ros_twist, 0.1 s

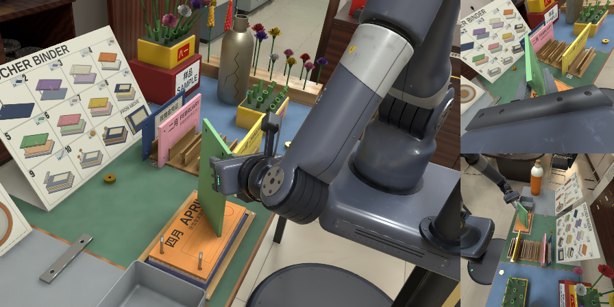R 350 252 202, 67 -60 -43, -66 -75 0, 26. Base. Camera 158 784 621, 26 -77 -58, -91 -40 11

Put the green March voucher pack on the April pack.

twist: {linear: {x: -0.028, y: 0.028, z: -0.012}, angular: {x: -0.69, y: -0.75, z: 0.01}}
gripper: {position: 0.026}
cmd_vel: {linear: {x: 0.000, y: 0.000}, angular: {z: 0.00}}
